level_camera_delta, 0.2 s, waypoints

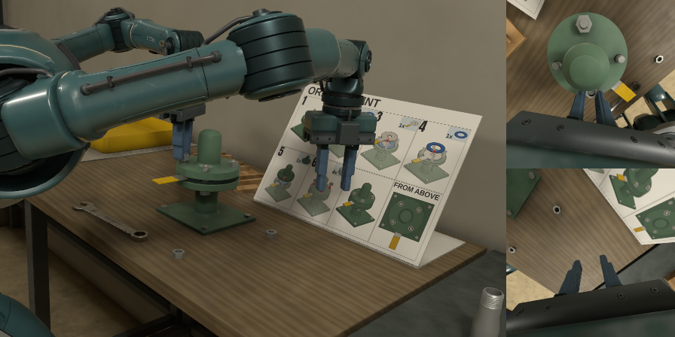R 157 266 869, 1 100 0, 97 -1 22, 34. L -123 278 1047, 0 100 -1, -34 -1 -94, 18. Base. Camera 412, 2 28 96, 100 -8 0

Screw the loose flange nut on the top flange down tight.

R500500500 L502500504500559499497 B500500500
